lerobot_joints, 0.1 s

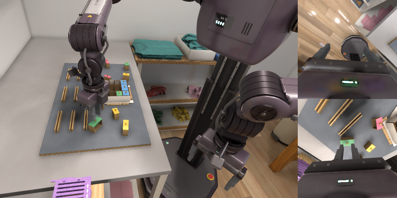R joints 79 42 -100 85 -73 -7 24, 506 -230 87, 0 0 -100, -95 -32 0, 24. L joints 82 46 -103 111 -75 -11 154, 407 177 111, 0 0 -100, 0 -100 0, 110. Torso joints 806. Base. Camera 771 192 564, -63 -47 -62, -67 73 14
{"right_j1.pos": 79.4, "right_j2.pos": 42.2, "right_j3.pos": -99.8, "right_j4.pos": 85.2, "right_j5.pos": -72.5, "right_j6.pos": -6.7, "right_j7.pos": 24.0, "right_grip.pos": 22, "left_j1.pos": 82.2, "left_j2.pos": 46.2, "left_j3.pos": -102.6, "left_j4.pos": 110.7, "left_j5.pos": -74.6, "left_j6.pos": -11.5, "left_j7.pos": 153.6, "left_grip.pos": 100, "t1.pos": 805.8, "forward.pos": 0.0, "left.pos": 0.0, "turn_left.pos": 0.0}

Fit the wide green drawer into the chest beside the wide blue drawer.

{"right_j1.pos": 78.9, "right_j2.pos": 42.1, "right_j3.pos": -100.0, "right_j4.pos": 84.7, "right_j5.pos": -71.9, "right_j6.pos": -6.8, "right_j7.pos": 23.5, "right_grip.pos": 22, "left_j1.pos": 82.2, "left_j2.pos": 46.2, "left_j3.pos": -102.6, "left_j4.pos": 110.7, "left_j5.pos": -74.6, "left_j6.pos": -11.5, "left_j7.pos": 153.6, "left_grip.pos": 100, "t1.pos": 805.8, "forward.pos": 0.0, "left.pos": 0.1, "turn_left.pos": 0.0}
